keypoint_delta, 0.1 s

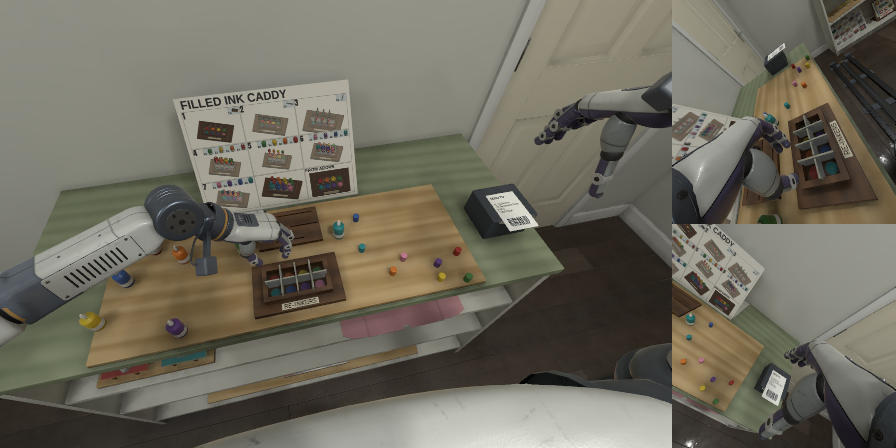R 349 304 348, 0 100 0, -22 0 98, 96, tips 15 -12 123, 21 106 124, 4 106 125, -13 107 122, -28 104 102. L -137 548 330, 6 100 1, -90 6 -44, 39, tips 15 -20 125, 23 -74 126, 6 -75 125, -10 -41 63, -22 -40 56. Base. Camera 1449, 0 80 60, 100 0 0

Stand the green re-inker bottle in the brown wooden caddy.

R500500500 L483498513500500490496500514t500501500i500499500m500499501r500500502l500500502
